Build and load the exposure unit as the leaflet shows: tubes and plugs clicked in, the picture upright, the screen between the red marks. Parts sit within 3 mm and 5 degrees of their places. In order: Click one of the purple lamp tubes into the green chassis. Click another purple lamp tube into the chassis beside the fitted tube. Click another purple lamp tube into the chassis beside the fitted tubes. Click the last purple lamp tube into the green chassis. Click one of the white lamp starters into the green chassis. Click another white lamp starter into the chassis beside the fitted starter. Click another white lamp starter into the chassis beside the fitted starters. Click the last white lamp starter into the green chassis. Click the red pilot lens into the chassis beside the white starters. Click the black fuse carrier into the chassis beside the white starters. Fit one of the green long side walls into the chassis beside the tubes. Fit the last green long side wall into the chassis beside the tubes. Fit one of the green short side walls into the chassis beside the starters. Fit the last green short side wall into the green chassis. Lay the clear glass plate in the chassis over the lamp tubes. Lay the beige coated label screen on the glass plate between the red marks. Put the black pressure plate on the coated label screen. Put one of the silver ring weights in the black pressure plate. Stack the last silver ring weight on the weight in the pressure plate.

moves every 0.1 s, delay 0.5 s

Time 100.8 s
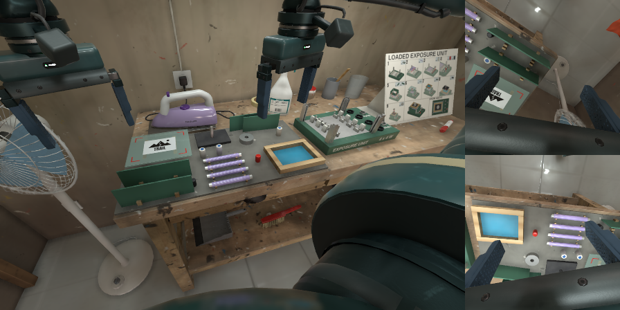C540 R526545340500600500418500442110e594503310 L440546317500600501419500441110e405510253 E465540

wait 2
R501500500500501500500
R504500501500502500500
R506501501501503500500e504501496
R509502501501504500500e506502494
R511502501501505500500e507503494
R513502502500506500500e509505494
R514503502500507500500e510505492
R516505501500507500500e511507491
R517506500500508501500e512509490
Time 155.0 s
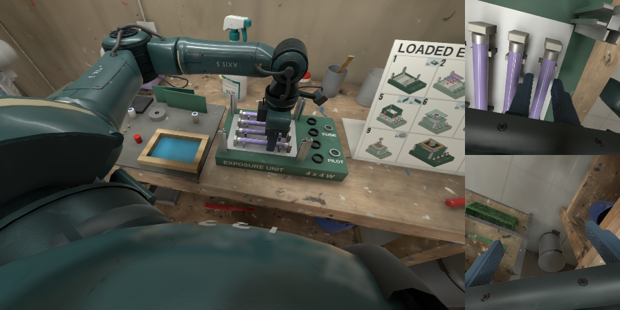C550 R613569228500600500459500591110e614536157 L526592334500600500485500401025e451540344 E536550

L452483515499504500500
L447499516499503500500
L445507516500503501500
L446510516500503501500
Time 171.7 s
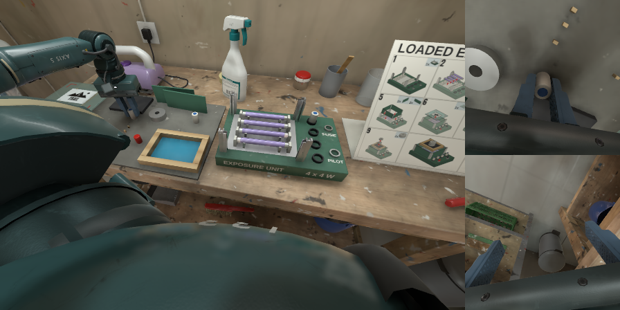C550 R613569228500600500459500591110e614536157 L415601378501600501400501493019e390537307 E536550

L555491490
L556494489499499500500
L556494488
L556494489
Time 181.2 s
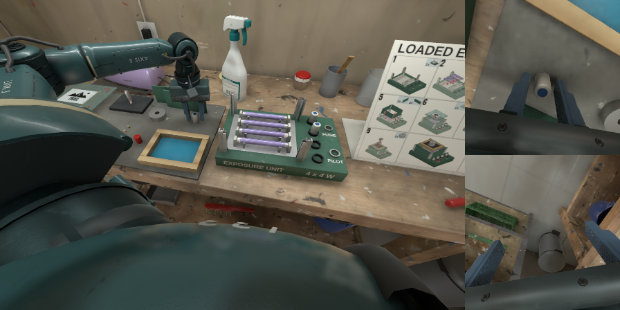C550 R613569228500600500459500591110e614536157 L469601372501600501400501494026e408540327 E536550

hold
L501487500
L504474499
L512462495e505491505
L522459491e511491510
L534465487e519492513
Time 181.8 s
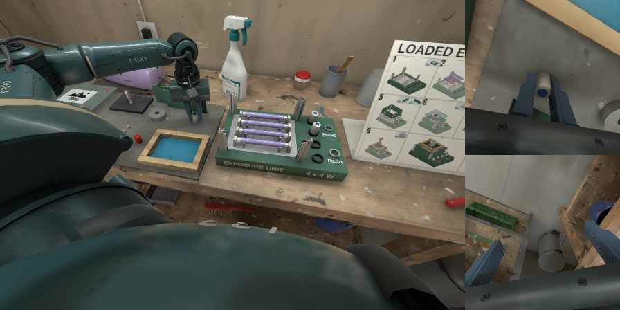C550 R613569228500600500459500591110e614536157 L469601372501600500400501494019e408540328 E536550

L543477483e526495516
L549487480500499500500e532496519
L552495479e534497518
L553498479
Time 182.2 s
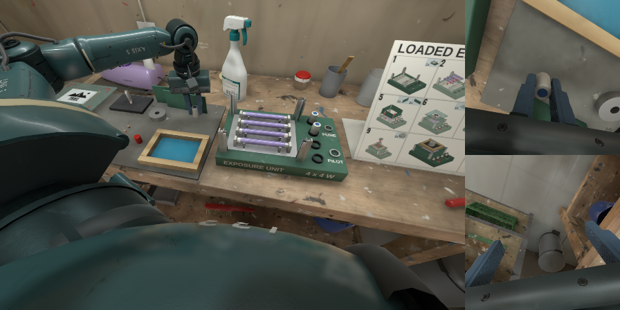C550 R613569228500600500459500591110e614536157 L471592372501600500400501493019e409539328 E536550

L553500479
L552500479499499500500
L552500479
L552500479500499499500
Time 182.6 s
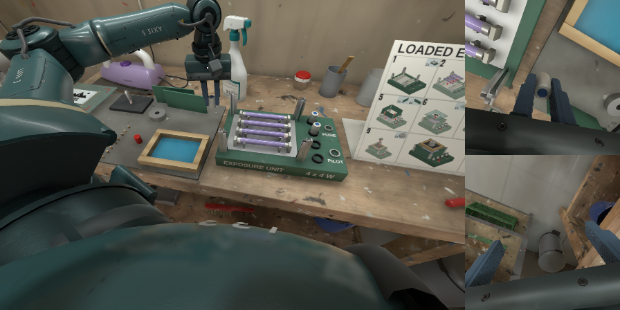C550 R613569228500600500459500591110e614536157 L490580364500600501400500493019e423536337 E536550

L553500479
L553499479
L552499480500499500500e550495499
L552499480e551493495
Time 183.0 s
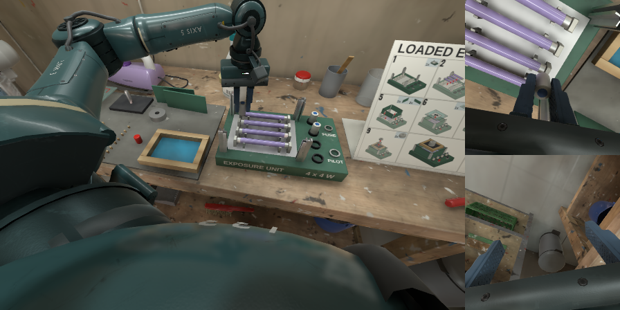C550 R613569228500600500459500591110e614536157 L512580355500600500400500492019e441535343 E536550

L551501480
L545508482
L536515486500499499500
L521520492
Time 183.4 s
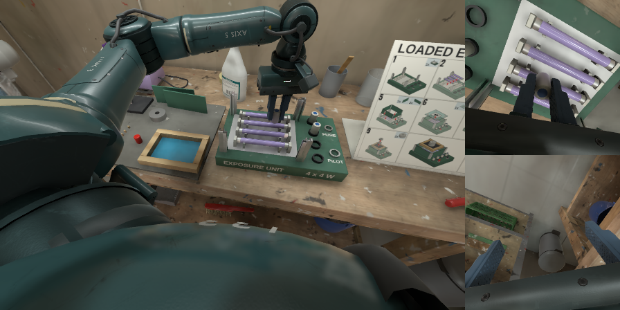C550 R613569228500600500459500591110e614536157 L534580346501600500400500491019e462535344 E536550

L509517496
L502512499
L500506500
hold
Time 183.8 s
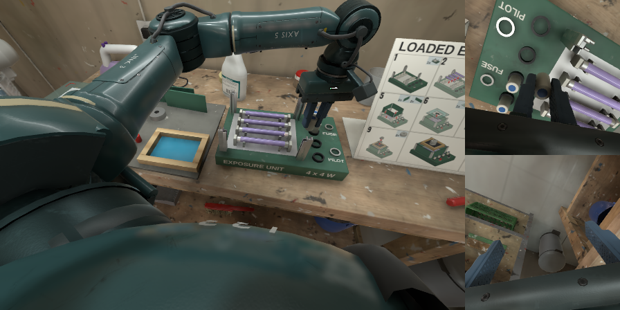C550 R613568228500600500459500591110e614536157 L554581338500600500400500490019e480534341 E536550

hold
hold
L500505500
L500509500
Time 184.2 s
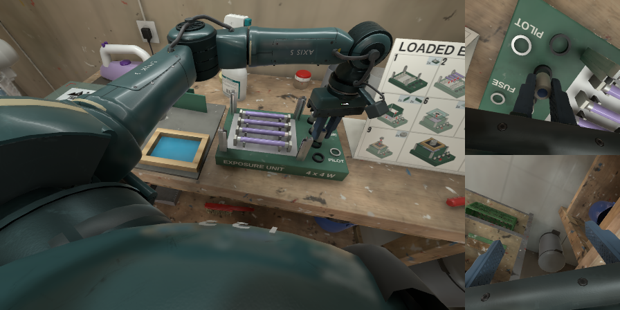C550 R613568228500600500459500591110e614536157 L558587337501600500401501489019e483536340 E536550

L499512500
L499512500
L500513500
L500514500
L500515500
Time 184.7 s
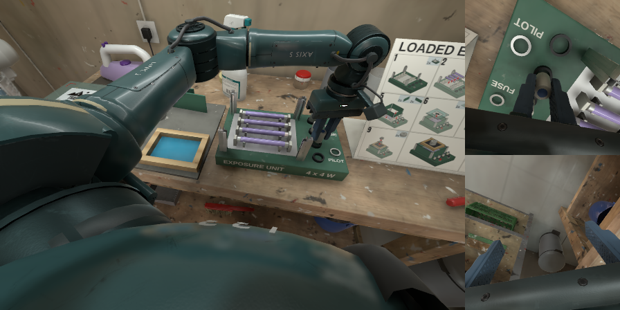C550 R613568228500600500459500591110e614536157 L558589337501600499401501489019e482537340 E536550

L500514500
L500509500
L500504500
L500501500
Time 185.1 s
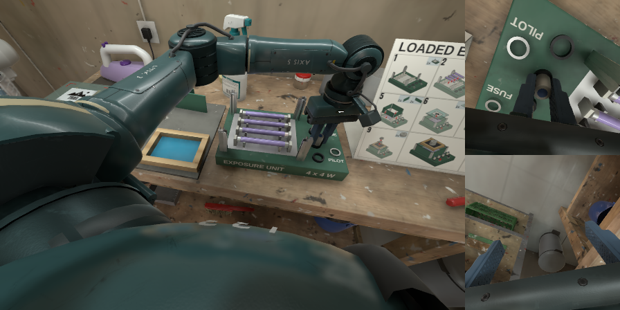C550 R613568228500600500459500591110e614536157 L558592337501600500401501489019e482539340 E536550

L500498500
L500497500
hold
hold
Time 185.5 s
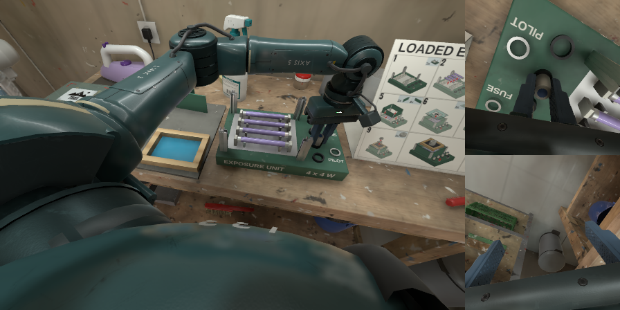C550 R613568228500600500459500591110e614536157 L558592337501600500401501489019e483539341 E536550

L500498500500500500514
L500499500
hold
L500499500
L500489500
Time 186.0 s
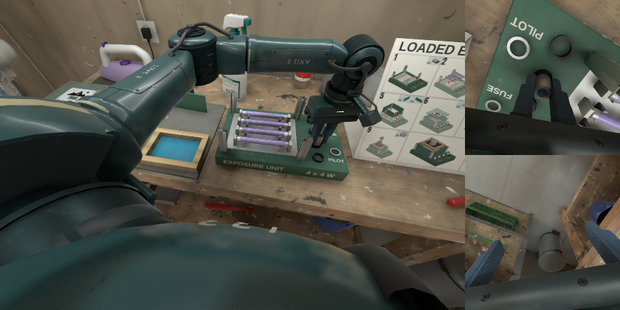C550 R613568228500600500459500591110e614536157 L558591337501600500401501489019e482538340 E536550

L499476500
L492464501500497500500
L482461502500493500504
L467473505500487500500
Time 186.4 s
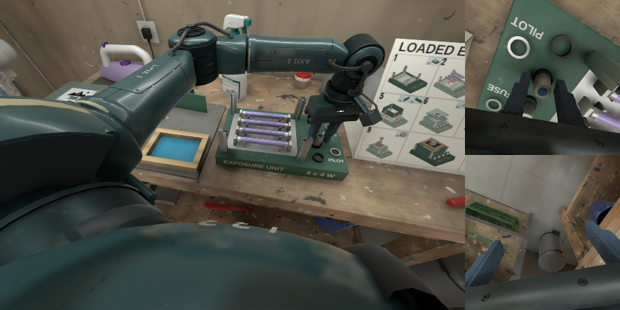C550 R613568228500600500459500591110e614536157 L558591337501600500401501489033e482538340 E536550

L456489507500483500500
L450500508499481501500
L450501508499481501500
L450501507500480500500
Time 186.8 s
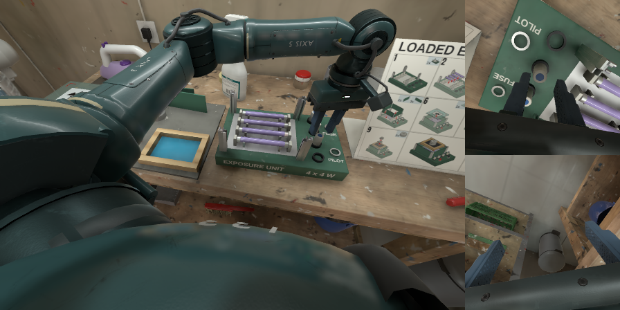C550 R613568228500600500459500591110e614536157 L556580337501600500401501487033e481534341 E536550

L450501507500480500500
L450501508500481501500
L450501508500481501500
L450501508500481500500
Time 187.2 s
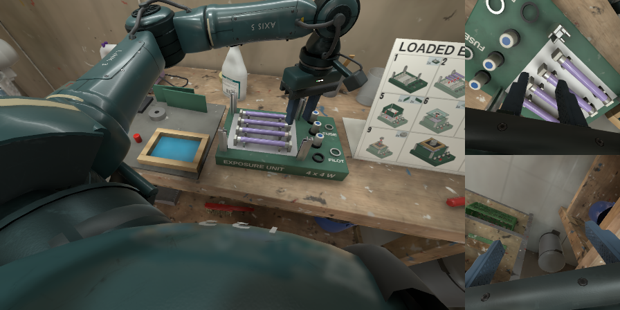C550 R613568228500600500459500591110e614536157 L535575340501600500408501460037e460532344 E536550

L450501507499481500500e451499485
L450501507499480501500
L450501508500480501500
L450502508500481501500
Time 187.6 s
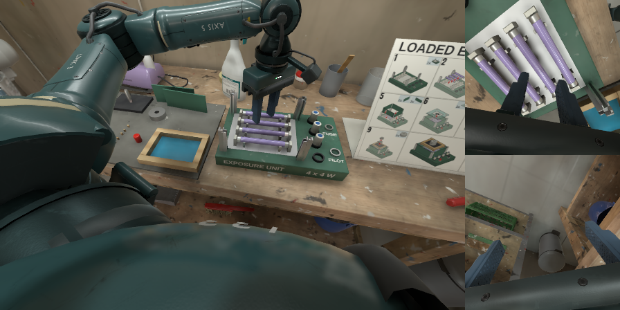C550 R613568228500600500459500591110e614536157 L514576344501600501423501436037e440533343 E536550

L450501508500481500500
L450501507500481500500
L450501508500480501500
L450501508500480501500
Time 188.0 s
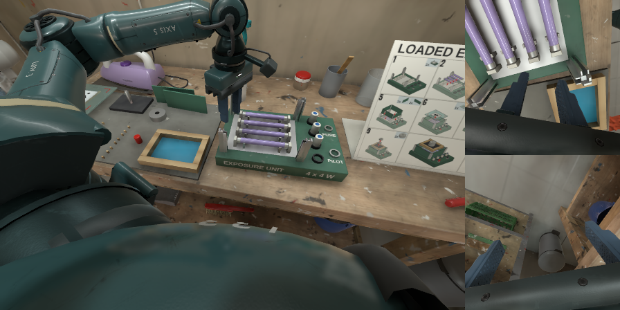C550 R613569228500600500459500591110e614536157 L494577347501600501444501417037e420534335 E536550

L451501508500481500500
L451501507500481500500
L450501507500481501500
L450501508499480501500
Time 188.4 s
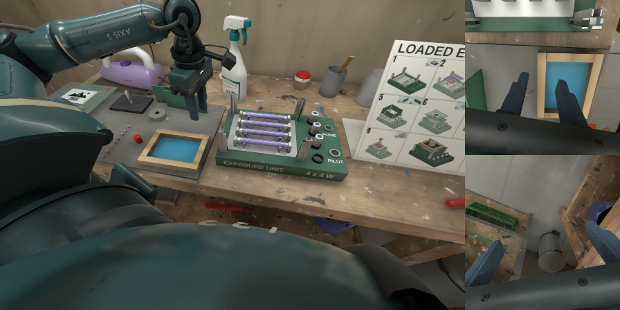C550 R613569228500600500459500591110e614536157 L473578350501600501470501405037e403536323 E536550

L450500509500481500500e482503472
L450500508500481500500e485503473
L450501507500481501500e488503476
L450501507500480501500e491501479
